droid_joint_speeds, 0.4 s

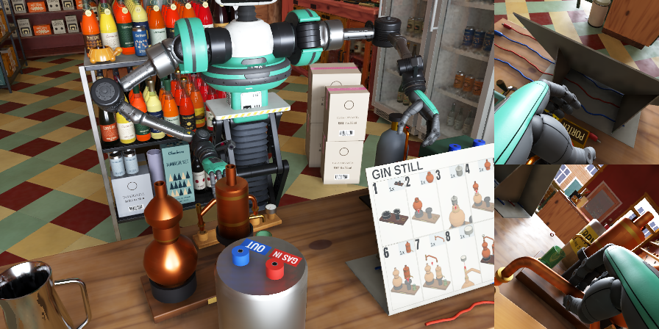R joints 15 71 -71 131 -42 -53 94, 365 -185 136, 51 0 -86, 83 25 50, 11, tips 16 31 124, 20 58 125, 4 57 125, -13 56 121, -27 53 109. L joints 108 85 -114 111 -106 45 -86, 504 338 316, 27 -62 -74, -70 -65 29, 60, tips 15 -9 124, 21 -84 126, 4 -84 126, -12 -84 122, -28 -86 109. Torso joints 431. Base. Camera 1425 -421 811, -85 24 -46, 29 96 -3

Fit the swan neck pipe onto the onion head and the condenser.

[0.00, 0.01, 0.01, 0.02, 0.02, 0.00, -0.01, 1.00, 0.000, 0.000, 0.000, 0.000, 0.000, 0.000, 0.000, 0.000, 0.000, 0.000, 0.000, 0.000, 0.000, 0.000, 0.000, 0.00, 0.00, 0.00, 0.00, 0.00, 0.00, 0.00, 0.37, 0.000, 0.000, 0.000, 0.000, 0.000, 0.000, 0.000, 0.000, 0.000, 0.000, 0.000, 0.000, 0.000, 0.000, 0.000, 0.000, 0.000, 0.000, 0.000]
